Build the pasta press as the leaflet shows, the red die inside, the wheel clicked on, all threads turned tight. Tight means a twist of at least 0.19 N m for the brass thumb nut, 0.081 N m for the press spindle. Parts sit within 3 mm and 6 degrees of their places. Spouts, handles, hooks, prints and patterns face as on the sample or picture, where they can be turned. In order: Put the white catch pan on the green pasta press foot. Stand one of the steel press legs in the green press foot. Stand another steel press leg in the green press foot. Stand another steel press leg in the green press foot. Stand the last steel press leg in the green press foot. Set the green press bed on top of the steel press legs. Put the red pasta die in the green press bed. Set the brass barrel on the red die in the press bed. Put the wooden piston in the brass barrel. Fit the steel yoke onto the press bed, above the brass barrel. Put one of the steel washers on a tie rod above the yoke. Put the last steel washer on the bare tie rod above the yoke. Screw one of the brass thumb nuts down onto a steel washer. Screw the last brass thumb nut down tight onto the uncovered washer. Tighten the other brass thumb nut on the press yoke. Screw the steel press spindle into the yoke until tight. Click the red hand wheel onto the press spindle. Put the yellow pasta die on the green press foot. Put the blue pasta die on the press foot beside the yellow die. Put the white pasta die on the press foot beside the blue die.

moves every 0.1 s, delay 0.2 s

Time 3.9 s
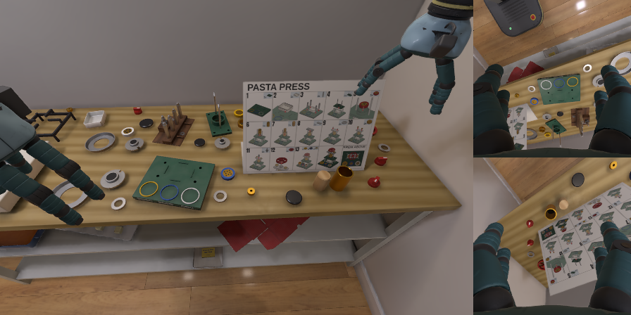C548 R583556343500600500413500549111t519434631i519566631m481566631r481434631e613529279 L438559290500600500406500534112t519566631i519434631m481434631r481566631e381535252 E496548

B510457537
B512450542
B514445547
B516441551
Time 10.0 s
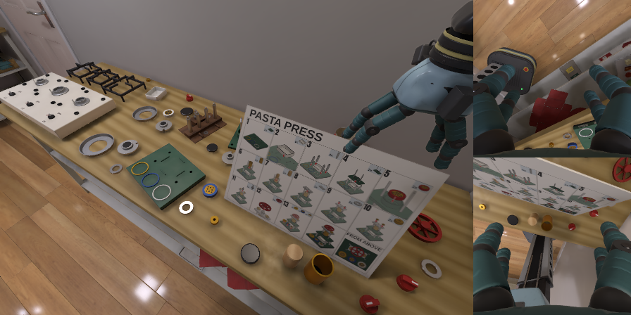C548 R565560309500600500599500487111t519434631i519566631m481566631r481434631e620538268 L371609280501600500465500594088t519552631i519448631m481448631r481552631e380561204 E496548

R494501486499457500500
R494500486500457500500
R494500486500457501500
R494500485500457501500
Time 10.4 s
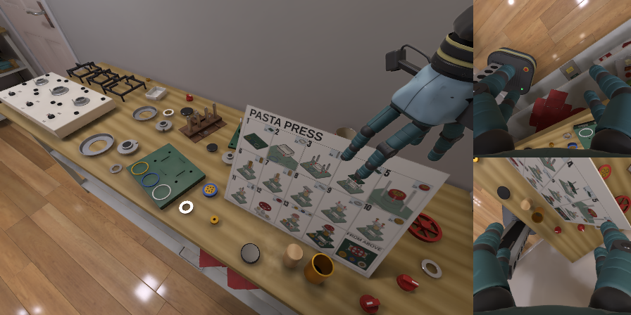C548 R562560305500600500593499538111t519434631i519566631m481566631r481434631e620538268 L371609280501600500465500594088t519552631i519448631m481448631r481552631e380561204 E496548

R493500485500457500500
R492501483499459500500
R491501482499463500500e500497499
R494500486500475500500e500497498
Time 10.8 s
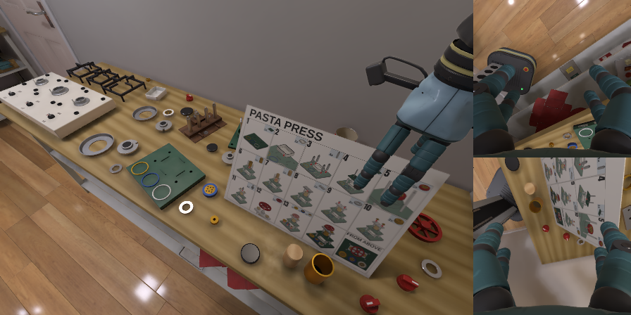C548 R560560300500600501562499578111t519434631i519566631m481566631r481434631e620539268 L371609280501600500465500594088t519552631i519448631m481448631r481552631e380561204 E496548

hold
hold
hold
hold
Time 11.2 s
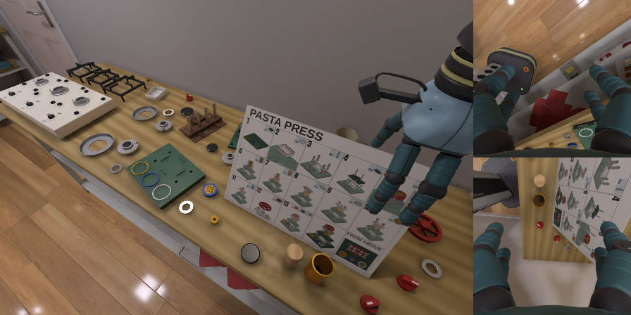C548 R558560297500600501543499590111t519434631i519566631m481566631r481434631e620538267 L371609280501600500465500594088t519552631i519448631m481448631r481552631e380561205 E496548

hold
hold
hold
L501499500
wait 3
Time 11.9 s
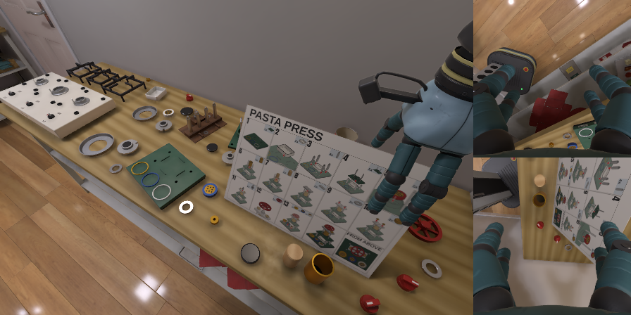C548 R558560297500600500544500590111t519434631i519566631m481566631r481434631e620538267 L372609280501600500465500594088t519552631i519448631m481448631r481552631e380561205 E496548

hold
B502504495
B507513482
B514525464
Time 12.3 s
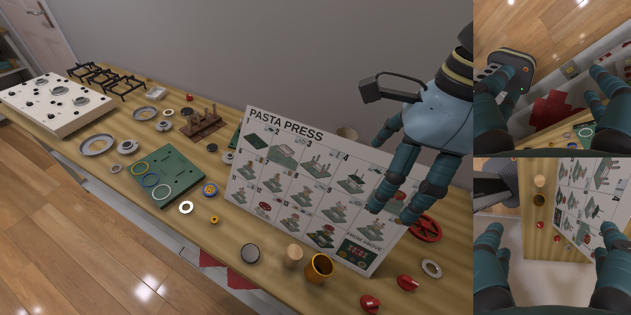C548 R558560297500600501544500590111t519434631i519566631m481566631r481434631e620538268 L371608281500600500465500594088t519552631i519448631m481448631r481552631e379561205 E496548

B520536448
B524542439
B524542439
B520536448
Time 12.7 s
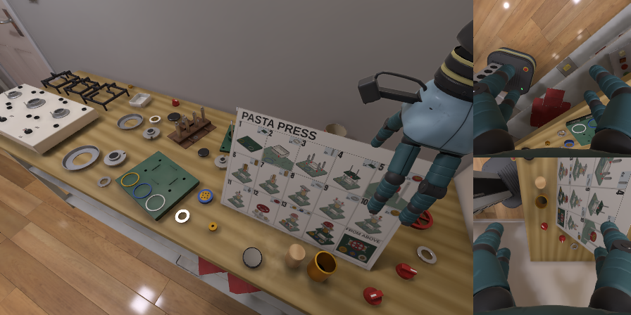C548 R558560297500600501544499590111t519434631i519566631m481566631r481434631e620538268 L371608281500600500465500594088t519552631i519448631m481448631r481552631e379561205 E496548

L503498499500500501500 B514526462
L506496497 B507513481
R506500496500500501500 B503508488
R504500496 B503516478
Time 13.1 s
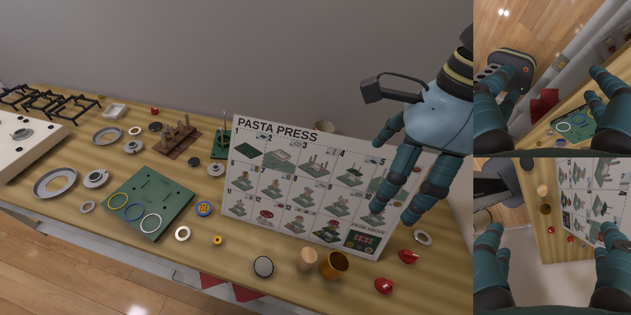C548 R559560296500600500544500590111t519434631i519566631m481566631r481434631e623538266 L373609280501600500465500594088t519552631i519448631m481448631r481552631e381561204 E496548

B507531459
B510543445
B511548438
B511547439
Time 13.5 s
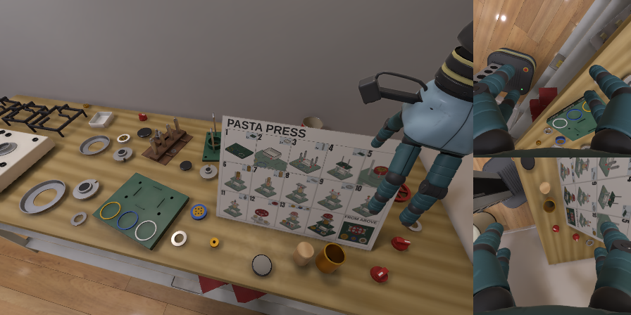C548 R557560297499600500544500590111t519434631i519566631m481566631r481434631e618538269 L370608281500600500465500594088t519552631i519448631m481448631r481552631e377561205 E496548

B510540448
L506496499 B507529463
B503514481
B500509488
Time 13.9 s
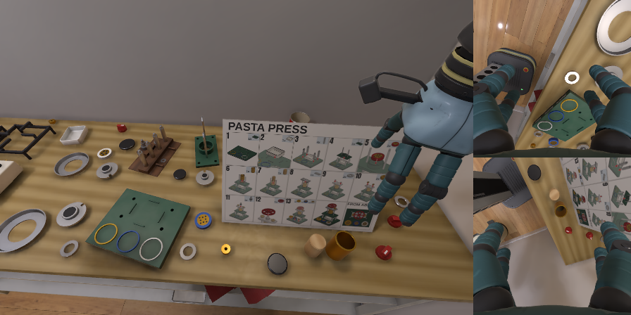C548 R559560296500600500544500590111t519434631i519566631m481566631r481434631e623538267 L373609281501600500465500594088t519552631i519448631m481448631r481552631e381561205 E496548

B498517479
B498532461
B498544447
B499550440
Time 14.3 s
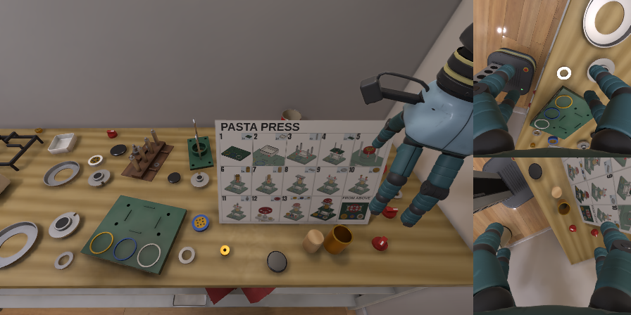C548 R557560296499600500544500590111t519434631i519566631m481566631r481434631e617538267 L370607280499600500465500594088t519552631i519448631m481448631r481552631e376561204 E496548

B499549442
B499541451
B499528465
B499513482
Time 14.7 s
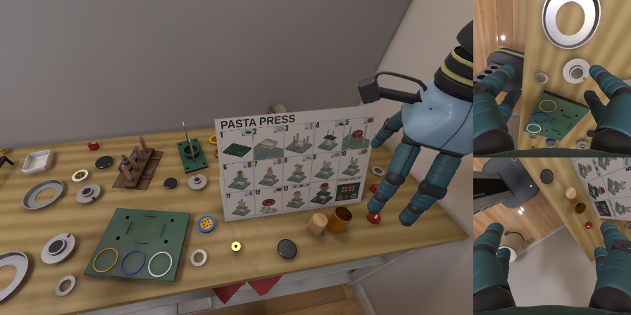C548 R558560297500600500544500590111t519434631i519566631m481566631r481434631e623538268 L372609281501600500465500594088t519552631i519448631m481448631r481552631e382561205 E496548

B497509487
B493518477
B489533458
B487545444
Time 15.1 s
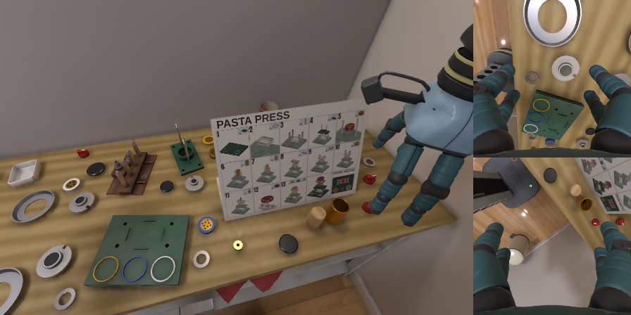C548 R558561296499600500544501590111t519434631i519566631m481566631r481434631e618538266 L371608280499600500465500594088t519552631i519448631m481448631r481552631e377561204 E496548

B485550438
B486547441
B488538451
B492525468
